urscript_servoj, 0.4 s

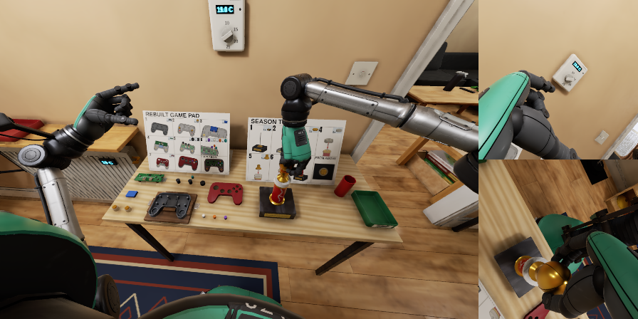R joints 92 20 -89 81 98 -104 -154, 478 -45 271, 29 23 -93, -76 -53 -37, 41, tips 15 19 124, 24 75 126, 6 74 126, -10 42 56, -22 41 51. L joints 3 14 47 117 104 -65 18, 413 366 451, 42 -91 8, -83 -42 -37, 72, tips 15 12 123, 15 -105 124, 6 -43 75, -10 -40 66, -22 -39 60. Torso joints 342. Base. Camera 99 19 626, 70 17 -70, 23 -97 -1
servoj([1.6090, 0.3510, -1.5607, 1.4118, 1.7032, -1.8111, -2.6828]) # right
rq_move(147) # right
set_thumb([0.015, 0.019, 0.124]) # right
set_index([0.024, 0.075, 0.126]) # right
set_middle([0.006, 0.074, 0.126]) # right
set_ring([-0.010, 0.042, 0.056]) # right
set_little([-0.022, 0.041, 0.051]) # right
servoj([0.0439, 0.2386, 0.8216, 2.0394, 1.8207, -1.1288, 0.3130]) # left
rq_move(65) # left
set_thumb([0.015, 0.012, 0.123]) # left
set_index([0.015, -0.105, 0.124]) # left
set_middle([0.006, -0.043, 0.075]) # left
set_ring([-0.010, -0.040, 0.066]) # left
set_little([-0.022, -0.039, 0.060]) # left
set_torso([0.342])
set_base([0.000, 0.000, 0.0000])

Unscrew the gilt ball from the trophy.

servoj([1.6170, 0.3527, -1.5777, 1.4353, 1.6549, -1.8278, -2.9081]) # right
rq_move(186) # right
set_thumb([0.015, 0.033, 0.122]) # right
set_index([0.023, 0.066, 0.124]) # right
set_middle([0.006, 0.066, 0.123]) # right
set_ring([-0.011, 0.042, 0.056]) # right
servoj([0.0418, 0.2354, 0.8212, 2.0372, 1.8214, -1.1304, 0.3078]) # left
set_index([0.015, -0.106, 0.124]) # left
set_middle([0.006, -0.044, 0.075]) # left
set_torso([0.343])
set_base([0.000, 0.000, 0.0001])
